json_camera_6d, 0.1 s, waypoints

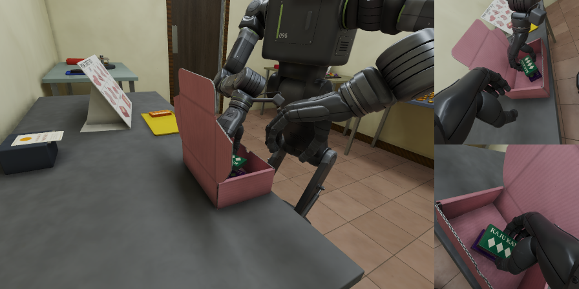R 31 35 629, -6 90 44, -61 32 -72, 47, tips 14 14 124, 21 77 125, 4 77 125, -13 77 122, -27 91 109. L 149 10 440, -20 84 51, 80 44 -41, 39, tips 15 -20 125, 21 -74 126, 4 -74 125, -13 -74 122, -27 -77 110. Base. Camera 1143, 5 -90 -43
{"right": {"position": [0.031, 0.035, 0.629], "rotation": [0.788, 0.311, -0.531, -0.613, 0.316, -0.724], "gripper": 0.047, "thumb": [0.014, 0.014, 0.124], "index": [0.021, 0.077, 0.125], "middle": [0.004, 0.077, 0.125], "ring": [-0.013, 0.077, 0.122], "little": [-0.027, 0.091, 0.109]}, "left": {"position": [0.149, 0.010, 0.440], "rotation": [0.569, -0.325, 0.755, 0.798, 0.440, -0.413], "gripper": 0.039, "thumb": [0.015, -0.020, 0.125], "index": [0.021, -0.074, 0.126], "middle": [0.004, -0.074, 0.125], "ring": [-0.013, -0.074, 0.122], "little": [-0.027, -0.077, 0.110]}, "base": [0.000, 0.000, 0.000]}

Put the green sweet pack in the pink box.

{"right": {"position": [0.029, 0.060, 0.640], "rotation": [0.789, 0.307, -0.532, -0.611, 0.313, -0.727], "gripper": 0.033, "thumb": [0.014, 0.027, 0.122], "index": [0.021, 0.070, 0.124], "middle": [0.004, 0.073, 0.124], "ring": [-0.012, 0.075, 0.122], "little": [-0.027, 0.091, 0.109]}, "left": {"position": [0.149, 0.010, 0.441], "rotation": [0.569, -0.324, 0.755, 0.798, 0.439, -0.413], "gripper": 0.039, "thumb": [0.015, -0.020, 0.125], "index": [0.021, -0.074, 0.126], "middle": [0.004, -0.074, 0.125], "ring": [-0.013, -0.074, 0.122], "little": [-0.028, -0.076, 0.109]}, "base": [0.000, 0.001, 0.000]}
